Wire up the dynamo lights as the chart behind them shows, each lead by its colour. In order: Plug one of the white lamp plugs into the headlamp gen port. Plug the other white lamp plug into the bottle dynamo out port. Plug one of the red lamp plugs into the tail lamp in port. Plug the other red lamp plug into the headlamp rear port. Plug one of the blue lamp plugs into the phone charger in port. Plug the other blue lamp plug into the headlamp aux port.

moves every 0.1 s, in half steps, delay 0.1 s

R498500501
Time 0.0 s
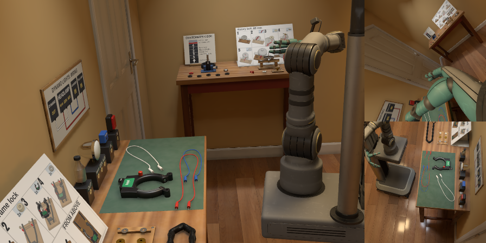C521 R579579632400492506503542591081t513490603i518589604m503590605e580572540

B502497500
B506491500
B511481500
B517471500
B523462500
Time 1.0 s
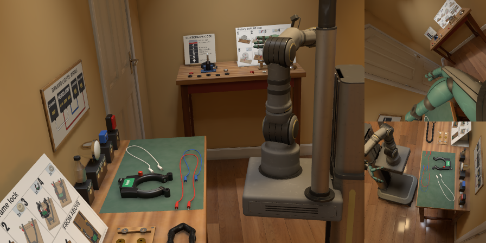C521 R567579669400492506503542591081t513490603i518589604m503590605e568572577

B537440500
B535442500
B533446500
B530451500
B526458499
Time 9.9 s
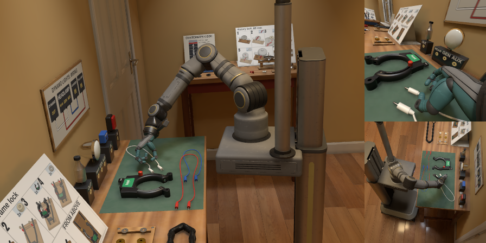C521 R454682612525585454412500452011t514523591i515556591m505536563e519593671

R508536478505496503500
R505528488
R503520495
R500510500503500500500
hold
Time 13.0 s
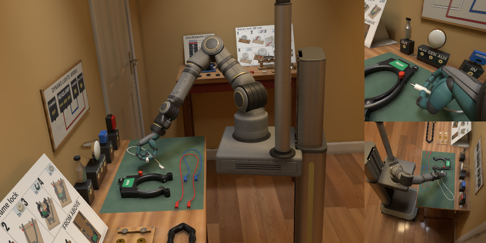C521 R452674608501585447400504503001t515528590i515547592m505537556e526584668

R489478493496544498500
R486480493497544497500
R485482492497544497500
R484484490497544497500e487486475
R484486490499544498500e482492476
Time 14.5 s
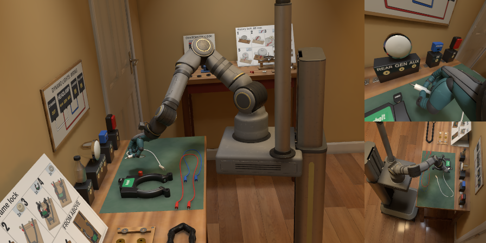C521 R439668601458584465450510586001t515528590i515547591m505537556e510583650

R477506491499544496500
R477510491497544497500
R475512489497544497500
R474514491497544497500
R475516492499544496500
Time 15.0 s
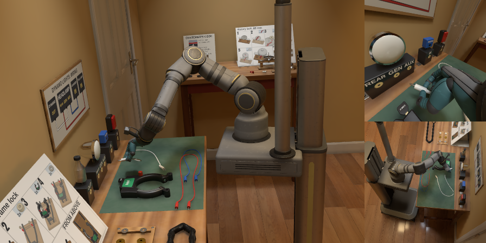C521 R433670599452585479481513597001t515528590i515547591m505537556e501590641

R474518493499544496500t501504499i501496499
R472522495499540496500i501496498m500501499
R468528496497532497500t501505498i501495497
R466530500499522498500i501494497m500501498
R467526501t501506498m500500498
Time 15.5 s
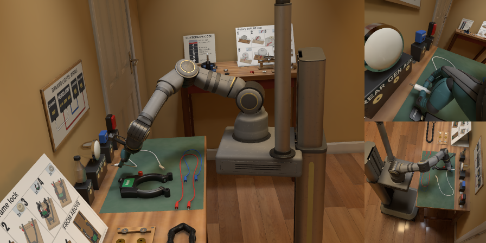C521 R426675598451587492509514599001t515528590i516547591m505538555e495600631

R474518503t501506497i501494497m500500498
Rt501506498i501495497
Rt501503499i500497498
Rm500500501
Rm500500502
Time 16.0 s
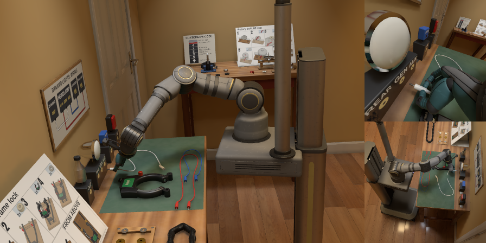C521 R423678599450586493510514598002t515528591i516547592m505538553e493603630

hold
R496498501m500500502
R488498502500502503500
R480500501
R480500501
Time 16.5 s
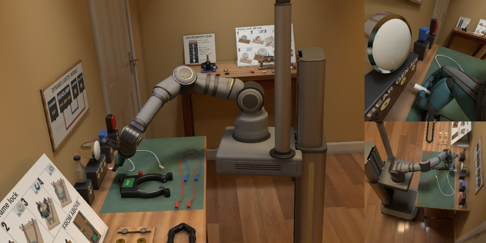C521 R421678598449586493511514598002t515528591i515547592m505537556e493604629

R480500501500502500500
R484498503
R486498502
hold
hold
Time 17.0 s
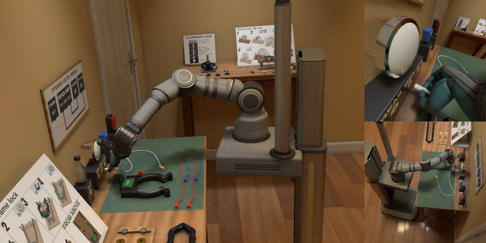C521 R418678598449586494512514598002t515528591i516547591m505537556e492606627

hold
R498500504
R497500505t501506497i501495497
R494500505500502500500t501510495i502491495
R490500503500504500500t501512494i502490494m500500499
R486500502t502514493i502487492m500500498
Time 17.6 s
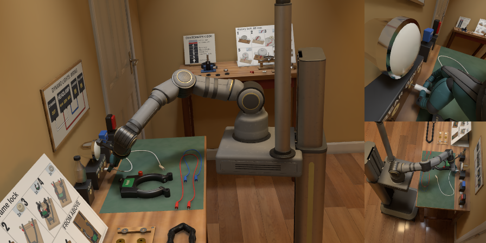C521 R417678599449586494512514598001t515529590i517547591m505537556e492607626

R482500500500504500500t503516492i502485490
R480500501t504518490i502483488m500500498
R481498503500504500500t505520488i504481486
R480500504t505521486i505480484
R481500503t506522486i505479483
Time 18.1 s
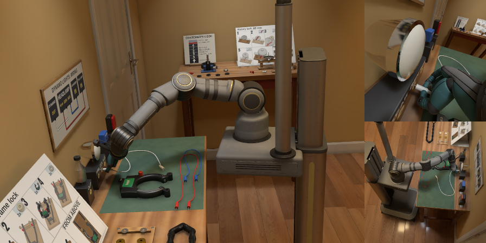C521 R415678599450586496515514598000t513529590i515547592m505537553e492609624

hold
hold
hold
R495500504
R501500504
R504500505
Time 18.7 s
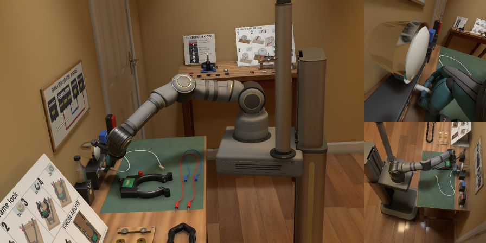C521 R414678599449586496515514598000t512530590i515547592m505537553e491610624

R507500505
hold
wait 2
R501498504t504518489i504484488
Rt501507497i501494497
Rt500499500i500501500
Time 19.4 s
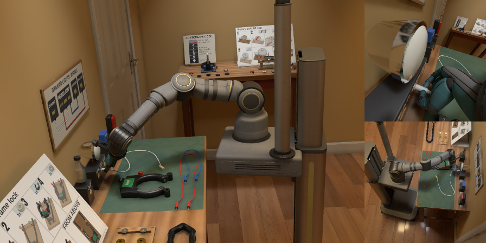C521 R415678599449586496515514598000t514529591i516546592m505537553e492609624

R500500503t500499500
Rt500498500i500502500
Rt501498500i500503500
Rt500494501i499508500m500500501
Rt501494500i499508500m500499505
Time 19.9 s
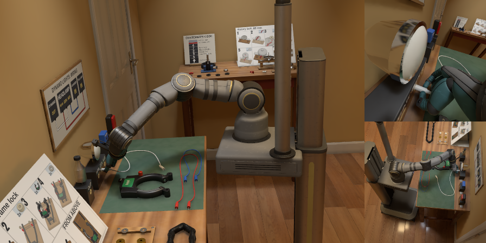C521 R415678599449586496515514598005t514526591i516549592m505537553e492609624

Rm500499506
Rt501501499i500502500m500499506
R505490503m500500505
R513478503
R524466506500490500500t500501500
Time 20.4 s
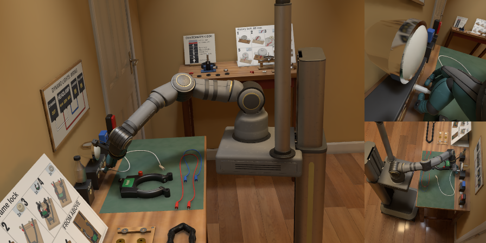C521 R415677599449586496515514598011t515523590i515556592m505536561e492608625

R532460510501476502500e518448550
R538462515501464502500m500500501e526440565
R541466518501458502500
R540474519503458500500
R538480520504456502500
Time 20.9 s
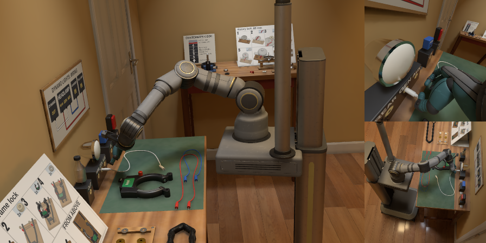C521 R422670601450585486494513599010t515523591i515556592m505536562e498595637

R538484520504456502500
R536486522501456502500
R536488522501456502500
R535490520501456502500
R535492520503456503500
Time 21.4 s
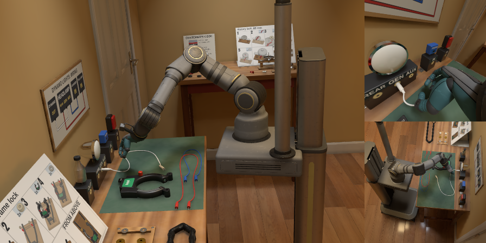C521 R430667605455585472462510592010t515523591i515556592m505536562e508585648

R532494520500456503500e550472544
R532494520500456503500e552476543
R531496521500456503500e552480540
R532496520501456504500e552480534
R531496518501456504500e551482533
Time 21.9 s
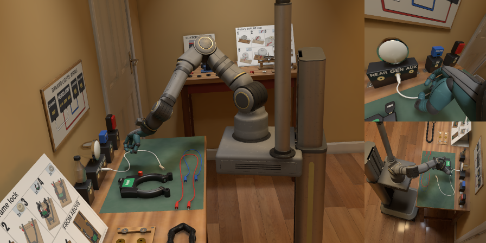C521 R438665609465584459434508574010t515523591i515556592m505536562e519579656

R531498518500456503500e550486531
R530498520500456503500e549490530
R530500520500456503500e547496531
R530500520500456503500
R531502518500456503500
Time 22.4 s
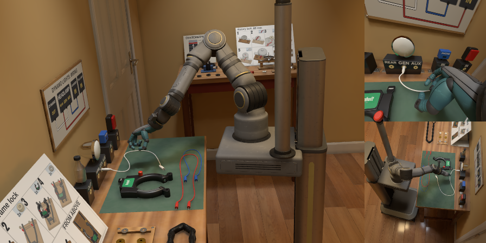C521 R445665612478584450413506549010t515523591i515556592m505536562e529577663

R531504518498456504500
R532506520498456504500
R531508518497456503500
R531510518498456501500
R530512517498456501500
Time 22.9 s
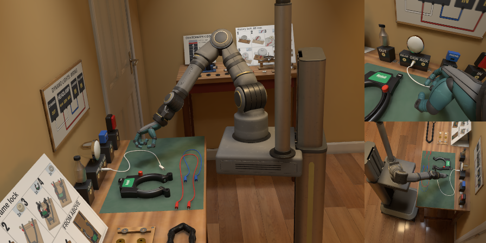C521 R452666616493583445402503517010t515523591i515556592m505536562e536579669

R533518517497456503500
R530522517497456503500
R528528515497456503500
R524532513497456503500
R522536508497458503500
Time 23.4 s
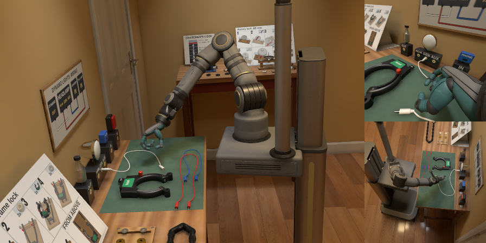C521 R459671619510582444401501484010t515523591i515556592m505536562e536584674

R517538504498464501500
R510536502500474500500
R504530499500484500500
R502520499
R500512500
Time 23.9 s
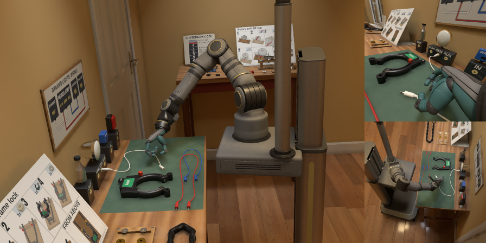C521 R463678620521582446407500463010t515523591i515556592m505536562e531590676

hold
hold
hold
R502504493503494500500
R504510483505488503500
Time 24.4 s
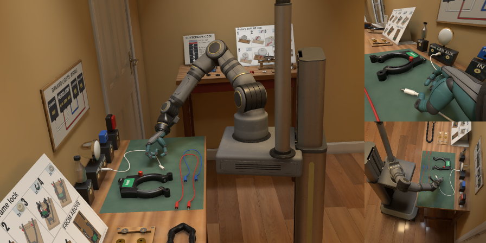C521 R463679620522582447407500462010t515523591i515556592m505536562e531591677

R507518474509480505500
R510526468512476505500
R511532473511478504500
R509532479508486504500
R504526489
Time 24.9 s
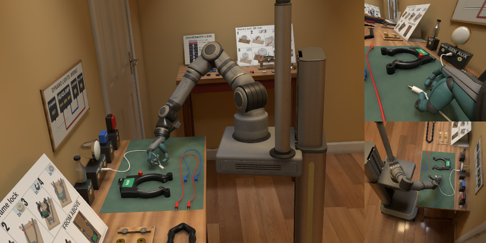C521 R465685614526586456414500449010t515523591i515556592m505536562e525593675

R502518496
R502510499
hold
hold
hold
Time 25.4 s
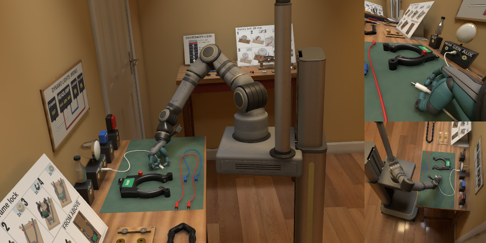C521 R465688614526587457414500448010t515523590i515556592m505536562e524594675

Rt500502500i500497500
Rt500505500i500495500
Ri500495500
Ri500495500
Ri501495500
Ri501495500
Rt500497500i500499500
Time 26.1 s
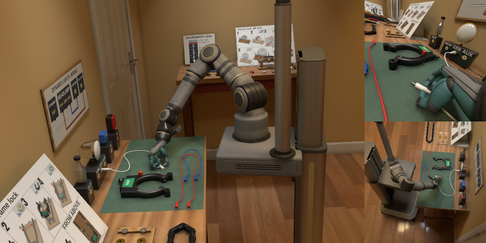C521 R465688614526587457414500448002t515528591i515549592m505536562e524594675

Rt500500499i500498498m500500499
Rt500503498i500496497m500500497
Rt501505497i501496497
R498498501t500504498m500500497
R497486500t500503499i500498500m500500497
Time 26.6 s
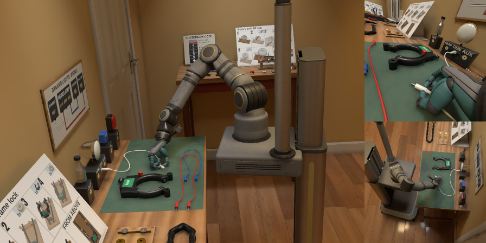C521 R465688614526587457414500448001t515528589i516547591m505536560e524594675

R497470497t500502500
R494442490m500500497
R489418478
R479398463t501503499i501497499
R472392448t501504499i501496499
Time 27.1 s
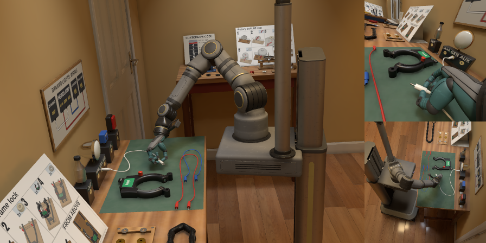C521 R464677611525587457414500449002t515528590i515547592m506536556e527585670

R463398432i501496498m500501499
R460414421499502498500t500505498i500495497
R462438427499516496500i501495497m500501498
R470462442499530493500t500504499i500497499
R477476457499540490500t501503499m500500499
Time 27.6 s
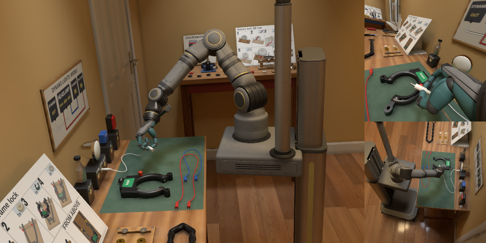C521 R456658597525586456412502453001t515528590i516547592m506538554e526575657

R481484461498544488500m500500501
R482488466498544488500
R482492466498544488500m500500502
R483494467498544488500
R483496467498546488500
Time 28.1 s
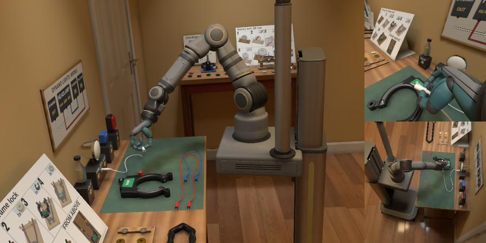C521 R452655588517584449402510483002t515528590i515547592m506537555e527568644

R484496469498546488500
R483498470497544490500
R483498470497544490500i501496498
R484500472497544490500t500503499i501497498
R486500470497544490500
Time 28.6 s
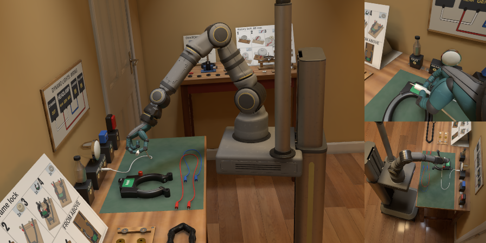C521 R448655581506582443403519516002t515528590i515547592m506537556e528565628

R486500470495546491500t500504498i500496497
R484502472495546491500i501495497m500500499
R484502472495546491500t501505498m500500498
R482506473497544490500t501506498i501495497
R482506473497544490500i501494497m500500498
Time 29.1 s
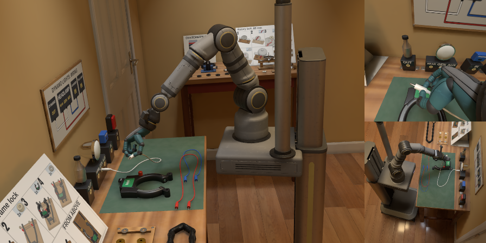C521 R444656574493580440415527546001t515528590i516547592m506538555e531566609

R482508473497544490500
R482508473495546491500
R482510473494546492500
R481512474494546492500
R481516474494544492500
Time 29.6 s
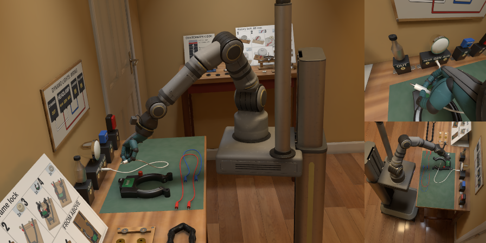C521 R440658568479579442437535570001t515528590i516546592m506538553e533572593

R481518474494544492500
R481520477492544491500
R479522478492544491500
R479524481491544492500
R477526482491544492500
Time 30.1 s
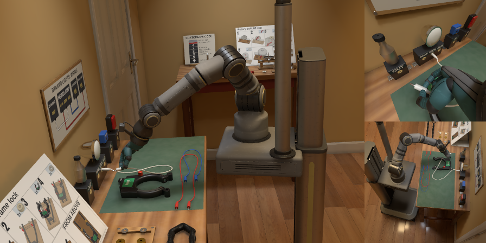C521 R435662562465578447466542584001t515528590i516546592m506537553e531583581

R477530482489544493500
R476532484489544493500
R474536485488544495500
R471540488488542495500
R465548493491532495500
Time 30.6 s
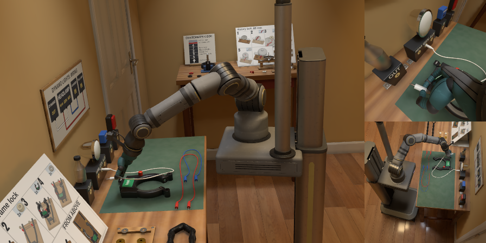C521 R430669558453576455498550587001t515528590i516546592m506537553e525595576

R461552494495520497500
R463542497t501505498i500495497
R469528500t501506497
R481512503498500501500t502505498
Rt501503499i500497499
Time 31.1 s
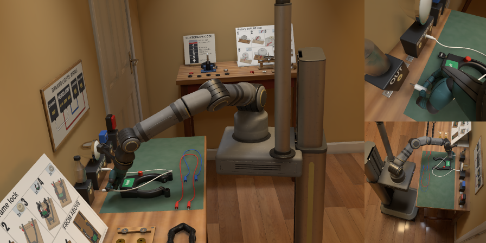C521 R422678557449576459509552585001t515528590i515547592m506537553e517606576

Rt501502499m500500501
Rm500500502
hold
Rm500500502
R491498505
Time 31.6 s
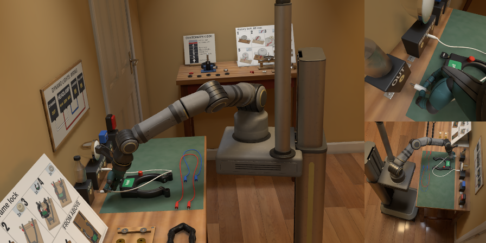C521 R421678557449575458509553584002t516528590i515547592m506537555e517606576

R481498505498500501500
R475498508
R475498505500498503500
R478498505
R484498503
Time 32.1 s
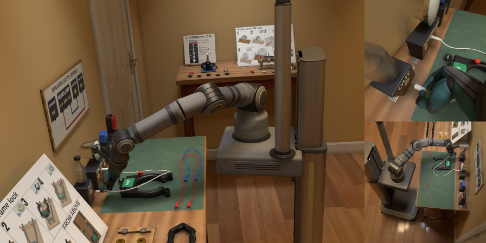C521 R417678558448574458508553584002t516528590i515547592m506537556e513608578

R490498503
hold
hold
hold
R498500501t500506498i501494497
R496500501499502498500t501509496i502491494
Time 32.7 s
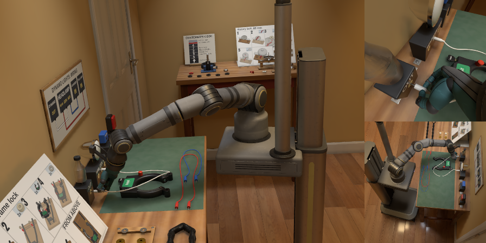C521 R416678558448574458508553584002t516528590i515547592m506537556e512609579

R493500501t501511495i502489493m500500499
R490498501499504498500t501512495m500500498
R486498502t501513494i502488493
R483496501500504497500t502515492i502486490m500500498
R480498501t503517491i502483488
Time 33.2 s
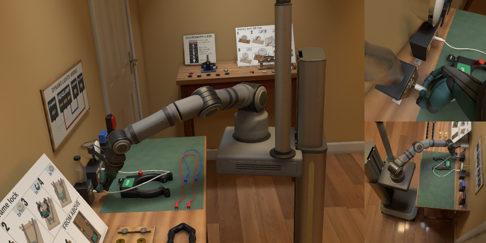C521 R414678558448575459510553584001t514529590i517547592m506537554e509612581

R481498503t504519489i504482486
R481500503t505521487i505480484
R483498504t506522485i506479482
Rt505522485
hold
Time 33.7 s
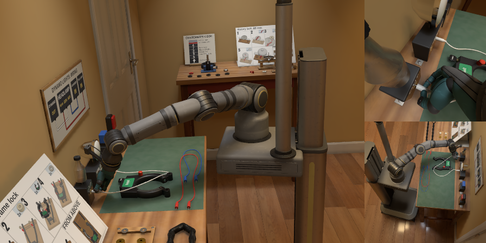C521 R413678558449576460512553584000t513530590i515547592m506537553e507615583

hold
hold
R493500504
hold
hold
R497500503
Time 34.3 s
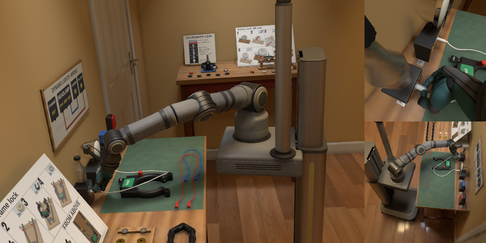C521 R412678558448575460511553584000t513530590i515547592m506537553e506616583

R503500503
R505500503
R507500505
Rt504520486i505480484
R505500503t503517489i504483488m500501499
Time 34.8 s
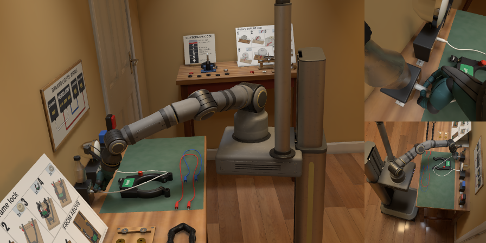C521 R412678558448575459511553584000t514530590i515546592m506537553e508614582

Rt503519487i504481486
Rt504522485i505480484
Rt504523484i505479483
Rt503518489i504483488
R501498502t501507497i501493497
R500498503t500499500i500501500
Rt500498500
Rt500498500i500502500
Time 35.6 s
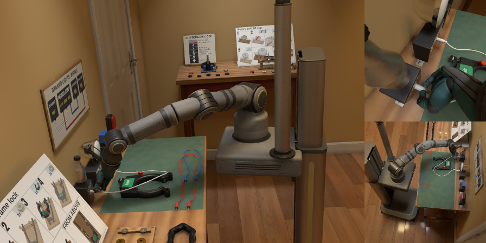C521 R412678558448575459511553584002t514528591i515547593m506538552e508614582

Rt500498499i500502499
Rt500495499i499507499m500499502
Rt500493501i499509499m500499505
Rt500496500i499506500m500500506
R503498503t501500500m500500505
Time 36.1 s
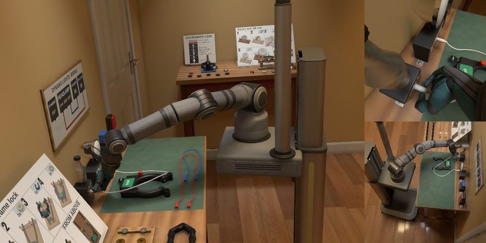C521 R412678558448575459511553584013t514521591i515556591m506537556e508614582

R509488508m500500505
R517476511500498500500
R528466515504486502500t500501500m500499503
R537464516510474502500
R540468513514462501500e551440480
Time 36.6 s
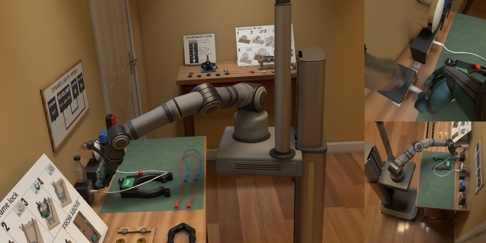C521 R417673560451576457505551586011t515523590i514556592m506537562e513605579

R540474511515458503500
R536480506517458504500
R537484503515458506500
R535486502515458506500
R535488502514458507500
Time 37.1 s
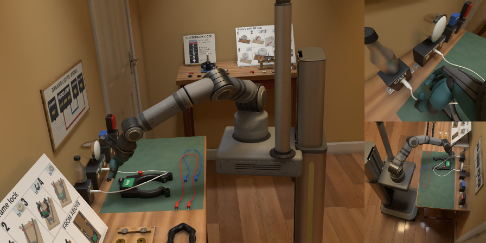C521 R425669561462579452475541588010t515523590i514556592m506536562e523594578

R536488499515458508500
R536490499513456510500
R534490497512456511500
R533492499511456509500
R533492499509458511500
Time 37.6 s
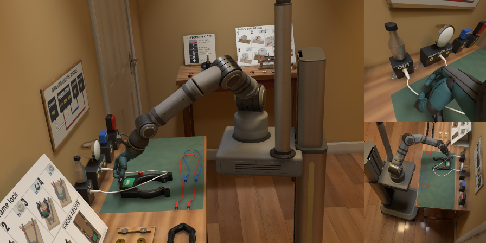C521 R433667561472582450445530578010t515523590i514556592m506536562e530585580

R534494497510458512500
R534494497509458514500
R533494496507458512500
R533494499506458513500
R534496497506456513500
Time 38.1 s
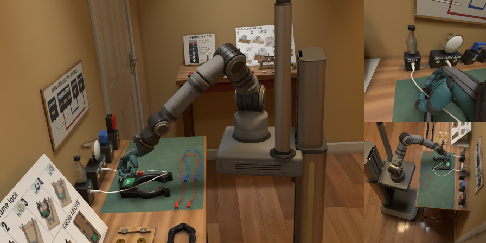C521 R441666559481583448421518558010t515523590i514556592m506536562e533577587

R536496496504456515500
R536496496504456515500
R537496495502458514500
R540496495502458514500
R542498494499456514500
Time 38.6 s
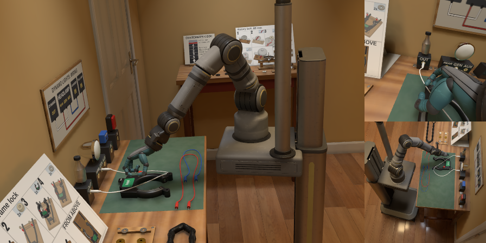C521 R449665558489583445405507530010t515523590i514556592m506536562e531570598

R548498491499458514500
R571502485498468510500
R597508479
R617522472498492501500
R616536473
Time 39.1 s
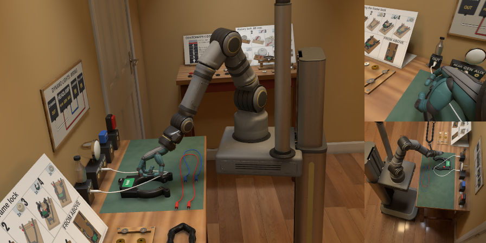C521 R466667554495582443400500509010t515523590i514556592m506536562e535566603

R596552477
R570560483
R542556491
R521542498
R507522502
